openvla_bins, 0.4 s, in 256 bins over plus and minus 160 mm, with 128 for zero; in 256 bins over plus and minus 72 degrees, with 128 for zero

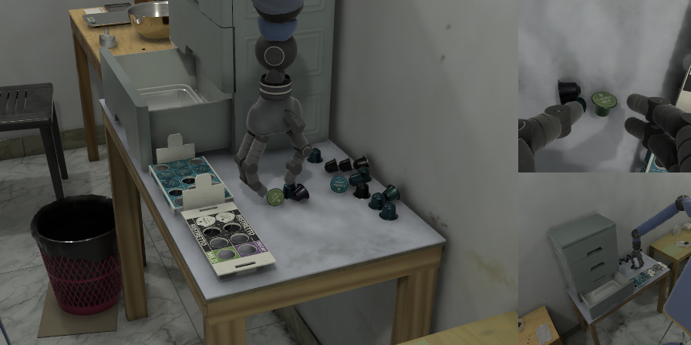R 29 13 1387, 0 89 46, -87 22 -44, 50, tips 0 -37 177, 15 35 178, -15 36 178. Base. Camera 695, 0 -89 -46

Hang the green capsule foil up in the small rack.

129 138 134 128 128 128 56 128 136 128 128 121 128 128 120 128 128 128 128
